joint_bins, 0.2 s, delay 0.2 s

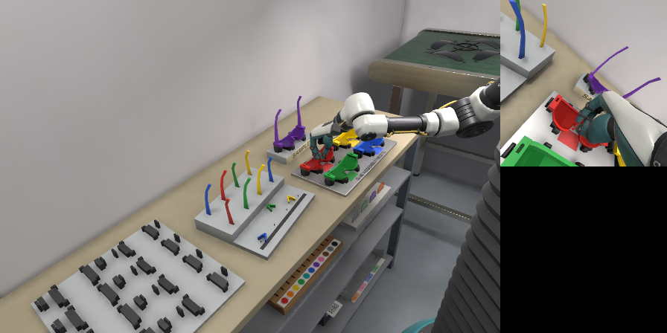R joints 0 32 99 2 -72 52, 436 -469 47, 3 -2 -100, 72 -70 3, 0, tips 16 40 125, 23 55 126, 6 52 126, -10 41 57, -22 41 52. Torso joints 433. Base. Camera 690 496 697, -2 -83 -56, -99 8 -9

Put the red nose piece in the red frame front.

128 128 128 128 128 128 0 128 128 128 128 128 128 128 128 128 128 128 128 128 128 128 128 128 128 128
